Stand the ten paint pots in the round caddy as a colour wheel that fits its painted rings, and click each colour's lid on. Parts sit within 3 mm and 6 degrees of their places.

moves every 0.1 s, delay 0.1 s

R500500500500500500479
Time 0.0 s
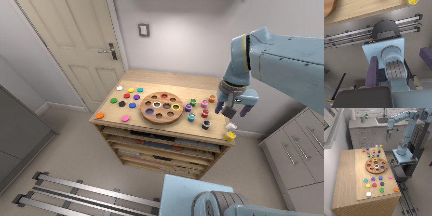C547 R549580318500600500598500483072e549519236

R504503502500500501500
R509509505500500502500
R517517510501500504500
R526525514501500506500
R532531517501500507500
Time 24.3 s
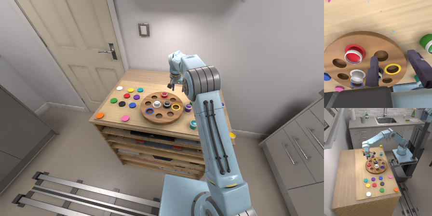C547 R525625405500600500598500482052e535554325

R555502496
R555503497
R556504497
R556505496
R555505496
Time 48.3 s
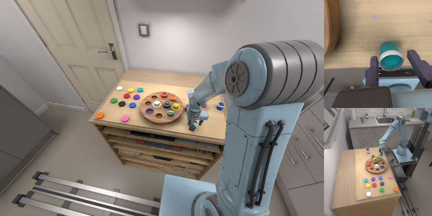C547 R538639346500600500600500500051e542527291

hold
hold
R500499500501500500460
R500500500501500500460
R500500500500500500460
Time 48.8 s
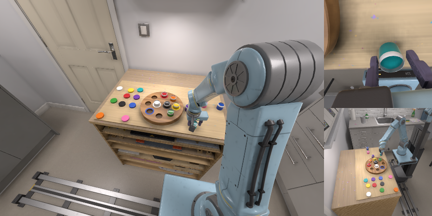C547 R539639346500600501600500499040e542527291

R500500500499500500460
hold
hold
R499499500
R498492500500501500500
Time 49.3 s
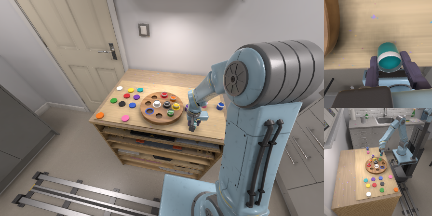C547 R538639346500600500600500499038e542527291

R495482501500502500500
R484474505501503500500
R470470510500505500500
R460472514500506500500
R454476516500507500500
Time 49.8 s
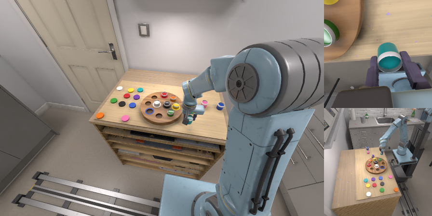C547 R527626349500600500600500492038e539525286

R451481516500507500500
R449486516500507500500
R448493517500507500500e473511513
R449499517500506500500
R457509514500505500500
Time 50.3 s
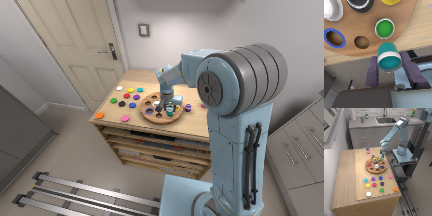C547 R499620358501600500598499479038e527530291

R468517511500505501500
R481518507501504501500
R493514502
R499507500500501500500
hold
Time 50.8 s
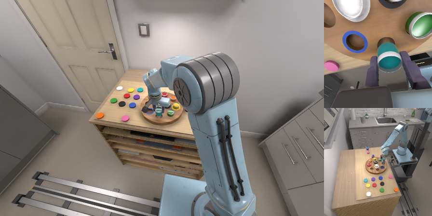C547 R490627361500600500596500473038e520535297

hold
hold
R501506500
R501512500
R500513500
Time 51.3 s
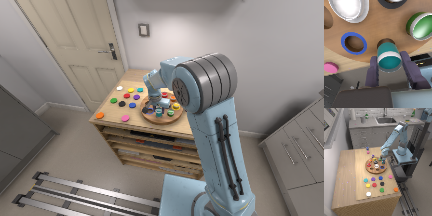C547 R490630361500600500596500473038e519536298

R500510500
R500509500
R500509500
R500508500
R500506500
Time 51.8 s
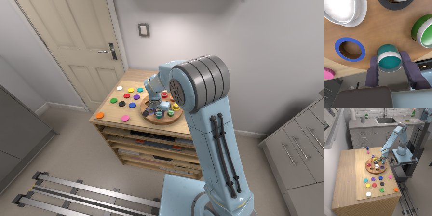C547 R490636361500600500596500473038e518538300

hold
hold
hold
R500500500500500500513
hold
hold
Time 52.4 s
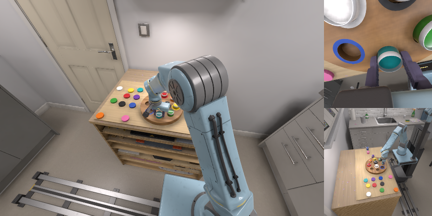C547 R490636361500600500596500473050e518538300

hold
R500496500
R499488500
R500479500
R502474500
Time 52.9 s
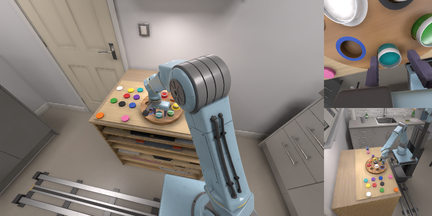C547 R490631361500600500596500473051e519536298

R512478503500499500500
R527487506500498500500
R541495509500498500500
R549498510500498500500
R552499511500497500500
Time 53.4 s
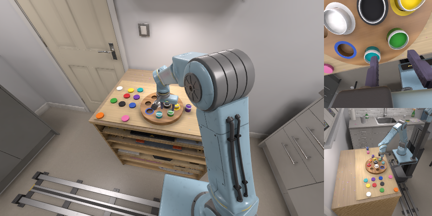C547 R509624365500600500597500477051e528533297

R553500511500497500500
R552501511500498500500
R552501512500498500500
R552502512500497500500
R553502511500497500500
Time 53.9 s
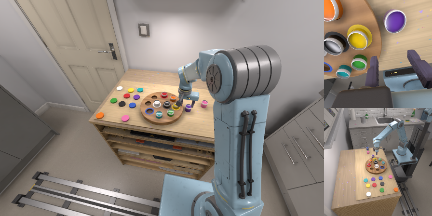C547 R537625372500600500598500482051e540532301

R552503511500498499500
R551503511500498499500
R552504511500497500500
R553504511500497500500
R552505511500498500500
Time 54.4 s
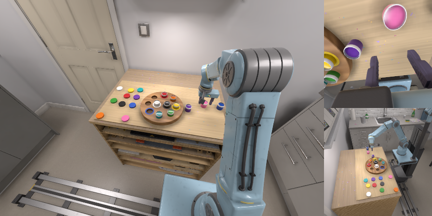C547 R563627377500600500599500486051e551536307

R552505512500498500500
R548506510500498500500
R542506509501498499500
R531506507501498499500
R519506504
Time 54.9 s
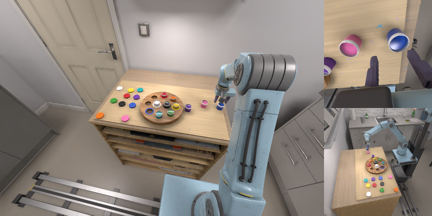C547 R586630383500600500600500490051e563541314

R510505502
R504502501500500500500
hold
hold
hold
R500506500
